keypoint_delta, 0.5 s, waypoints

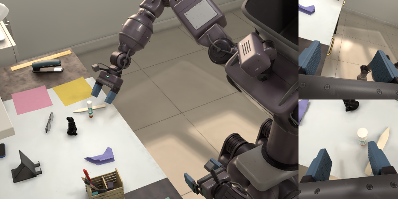R -205 1104 1347, -45 66 -61, -78 5 63, 69. L 163 1063 906, -48 22 85, 86 -11 51, 94. Camera 1198, 0 64 77, 100 1 0

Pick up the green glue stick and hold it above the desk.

R480534552501466478490460463 L500500500
